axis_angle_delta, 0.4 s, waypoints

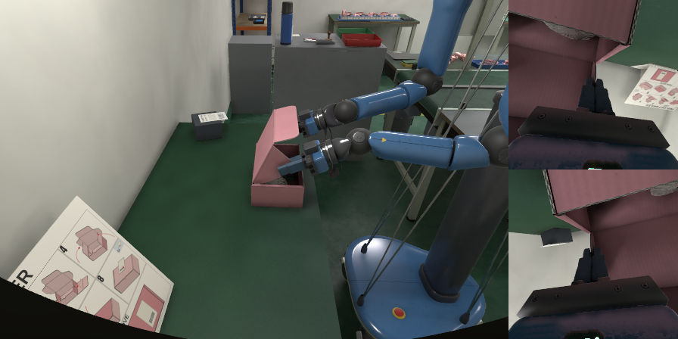R 561 -100 134, 92 -5 -39, 6 100 2, 6. L 560 124 135, 92 5 -40, -6 100 -2, 6. Base. Camera 591 887 648, 5 -83 -56, -100 -6 -1

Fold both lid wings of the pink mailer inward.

right position: -0.9 -0.2 -1.7; rotation: -0.09 -0.98 0.19 10.6; gripper: 0.0
left position: -1.0 0.3 -1.8; rotation: 0.10 -0.98 -0.19 10.8; gripper: 0.0
